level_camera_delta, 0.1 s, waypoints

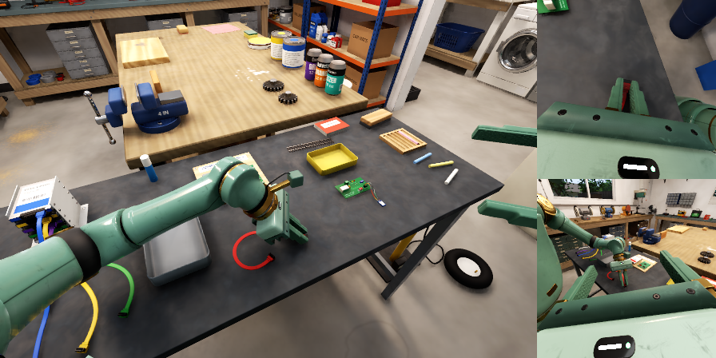R 280 206 236, -93 7 36, 33 -25 91, 110. L 73 469 313, 65 76 -3, -5 1 -100, 13. Camera 491, 0 69 72, 100 0 0

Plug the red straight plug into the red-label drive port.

R500500500 L494486501500485503488
